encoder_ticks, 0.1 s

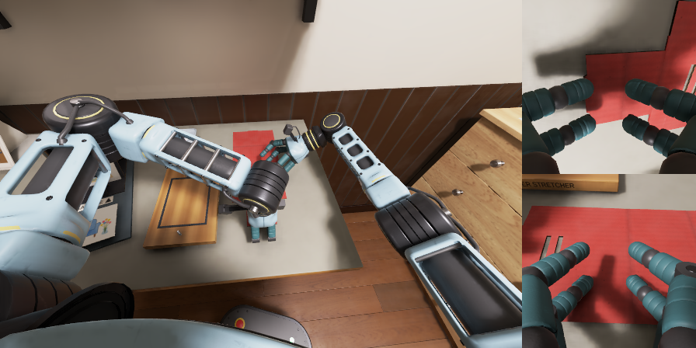R joints 64 -2 -47 37 98 -84 4, 540 92 31, -28 79 -54, 94 34 2, 34, tips 19 -25 131, 19 25 131, -19 25 131, -19 -24 131. L joints 94 31 -101 130 -107 88 119, 357 72 12, 25 8 -96, 91 31 26, 23, tips 19 20 109, 19 -19 109, -19 -19 109, -19 20 109. Torso joints 675. Base. Head 13 50. Camera 124 17 472, 63 15 -76, 23 -97 0
2781,2029,1509,2466,3161,1095,2097,34,19,-25,131,19,25,131,-19,25,131,-19,-24,131,3116,2405,896,3525,832,3048,3399,23,19,20,109,19,-19,109,-19,-19,109,-19,20,109,675,0,0,2048,2198,2614

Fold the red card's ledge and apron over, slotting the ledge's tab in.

2773,2029,1508,2466,3154,1111,2075,35,19,-25,131,19,25,131,-19,25,131,-19,-5,126,3116,2406,896,3523,834,3047,3396,23,19,20,109,19,-20,109,-19,-20,109,-19,20,109,675,0,0,2048,2198,2613
